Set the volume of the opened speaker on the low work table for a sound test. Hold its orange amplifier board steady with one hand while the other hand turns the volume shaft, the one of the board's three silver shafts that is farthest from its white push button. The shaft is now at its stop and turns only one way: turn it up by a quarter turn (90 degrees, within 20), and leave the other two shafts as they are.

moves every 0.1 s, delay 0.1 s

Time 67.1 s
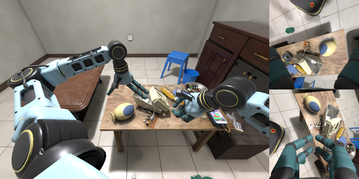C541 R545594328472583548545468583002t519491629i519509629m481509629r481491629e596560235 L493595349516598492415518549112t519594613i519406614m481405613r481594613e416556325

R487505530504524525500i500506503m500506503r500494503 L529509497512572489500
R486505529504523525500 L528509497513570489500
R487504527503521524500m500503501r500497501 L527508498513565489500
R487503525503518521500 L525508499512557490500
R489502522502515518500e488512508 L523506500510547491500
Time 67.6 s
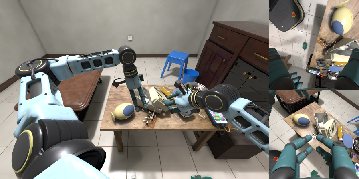C541 R539596339464571560575484564010t519487631i519513631m481513631r481487631e592566238 L503599348521597490488513598112t519594613i519406614m481405613r481594613e420551328

R489502520502511515500e488509508 L520506501508538493500
R491502517502508511500 L517504503506527495500
R492501514501505507500 L515503504504518496500e513488506
R494500511501503504500 L512502504
R494499508 L508501504502504499500
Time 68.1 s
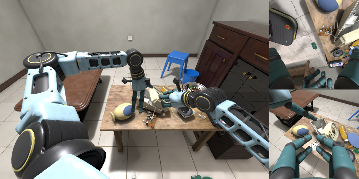C541 R535597348460562567586499551010t519487631i519513631m481513631r481487631e587570241 L512602349524596488540502592112t519594613i519406614m481405613r481594613e426547331

R496499506 L505500503
R497499504 L503500502
hold
hold
hold
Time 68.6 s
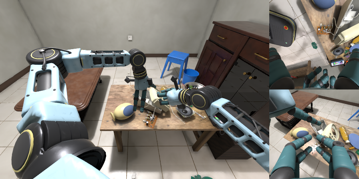C541 R534597351460561568586500550010t519487631i519513631m481513631r481487631e585570243 L514602351524596488543500590112t519594613i519406614m481405613r481594613e429544332

hold
L500499499
hold
R500499497
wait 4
R500500499 L500500499
R500503499e499504501 L500504499e501504500
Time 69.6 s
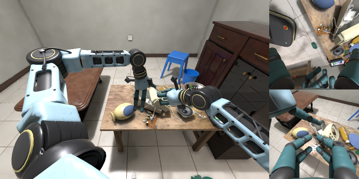C541 R534597351460561568586500550010t519487631i519513631m481513631r481487631e585570243 L514602351524596489543500590112t519594613i519406614m481405613r481594613e429544332

R499509499e499510501 L500509499e501510500
R499516499e499517501 L500516499e500518500
R500522499e499523501 L500522499e500524500
R500528499e499528500 L500528499e500528501
R500534499e499532500 L500534499e501529501
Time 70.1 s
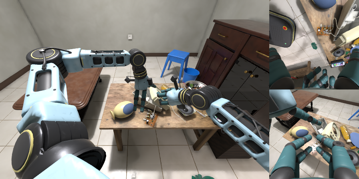C541 R534597351460561568586500550010t519487631i519513631m481513631r481487631e585569243 L514602351524596489543500590112t519594613i519406614m481405613r481594613e429543333

R500534499e499532500 L500534499e501529501
R500533498e499532500 L500533499e501530500
R500530498e499531500 L500530499e500530500
R500527498e499529500 L500527499e500529500
R500525499e499527501 L500525499e500527500
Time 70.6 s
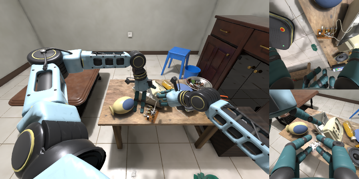C541 R534599351460561568586500550010t519487631i519513631m481513631r481487631e585571243 L514604351524596489543500590112t519594613i519406614m481405613r481594613e429545333

R500527499e499528501 L500527499e500527500
R500527499e499528501 L500527499e500528500
R500528499e499529501 L500528499e500528500
R500528499e499529501 L500528499e500529500
R500528499e499530501 L500528499e500529500
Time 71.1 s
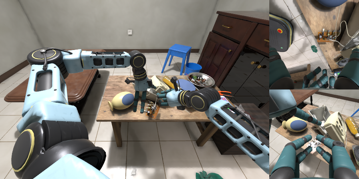C541 R534599351460561568586500550010t519487631i519513631m481513631r481487631e585571243 L514604351524596489543500590112t519594613i519406614m481405613r481594613e429545333

R500529499e499530500 L500529499e500530500
R500528499e499529500 L500528499e500528500
R500527499e499528500 L500526499e500527500
R500526499e499527500 L500525499e500526500
R500525499e499526501 L500525499e500526500
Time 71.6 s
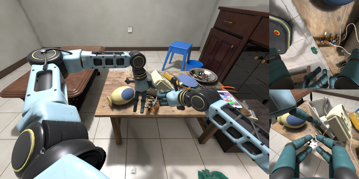C541 R534599351460561568586500550010t519487631i519513631m481513631r481487631e585571243 L514604351524596489543500590112t519594613i519406614m481405613r481594613e429545333

R500525499e499526501 L499526499e500526500
R500525499e499526501 L500525499e500526500
R500523499e500525501 L500523499e500525500
R500518499e500523501 L500518499e500524500
R500511499 L500511499e500518500
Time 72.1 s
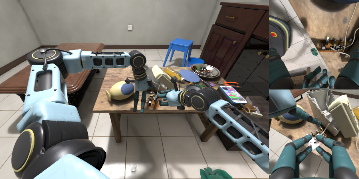C541 R534598351460561568586500550010t519487631i519513631m481513631r481487631e585570243 L514604351524596489543500590112t519594613i519406614m481405613r481594613e429544333

L500505499e500509500
hold
hold
hold
R499502501 L500500500
R498505504 L501501500
